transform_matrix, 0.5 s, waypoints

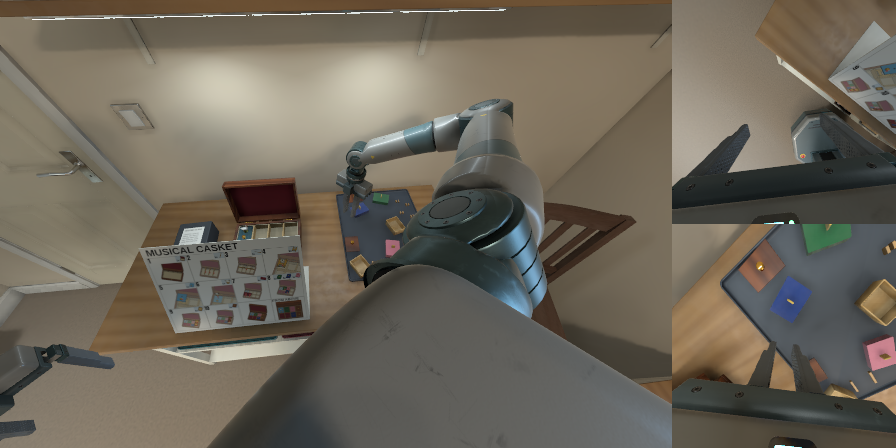R 448 -557 78, 2 10 -100, -100 -1 -2, 28. L 529 288 190, 0 0 -100, 0 -100 0, 128. Base. Head -50 52. Camera 103 -61 769, 39 -47 -79, -77 -64 0
right matrix: 0.014 -1.000 0.021 0.448 -0.995 -0.012 0.095 -0.557 -0.095 -0.022 -0.995 0.078; gripper: 0.028
left matrix: 1.000 0.000 -0.002 0.529 0.000 -1.000 -0.002 0.288 -0.002 0.002 -1.000 0.190; gripper: 0.128
base: 0.000 0.000 0.000
head: -0.871 0.908

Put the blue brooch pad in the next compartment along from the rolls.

right matrix: -0.360 -0.932 0.039 0.449 -0.927 0.363 0.099 -0.637 -0.106 -0.001 -0.994 0.062; gripper: 0.025
left matrix: 1.000 -0.001 -0.001 0.529 -0.001 -1.000 -0.002 0.288 -0.001 0.002 -1.000 0.190
